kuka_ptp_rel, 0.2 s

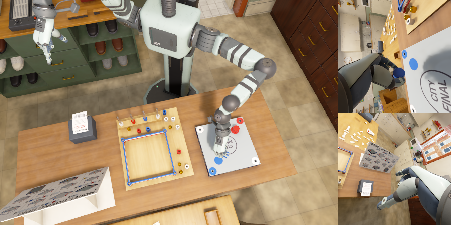R joints 156 0 18 35 74 -74 -64, 519 -216 534, 0 0 -100, 100 0 0, 61, tips 13 -11 103, 13 89 104, 5 36 63, -8 34 55. L joints 119 75 60 107 59 33 -84, 511 464 109, 6 52 -85, -99 13 1, 16, tips 13 -19 104, 13 -58 105, 5 -37 54, -8 -34 48. Torso joints 756. Base. Camera 829 333 1137, -37 -16 -92, -38 92 -1

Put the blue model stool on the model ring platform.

R: PTP_REL {A1 0.04, A2 0.04, A3 0.06, A4 0.04, A5 0.09, A6 0.06, A7 -0.08}
R: GRIP(61.1)
L: PTP_REL {A1 0.85, A2 1.93, A3 1.03, A4 -3.68, A5 -1.16, A6 -9.09, A7 -0.91}
L: GRIP(1.3)
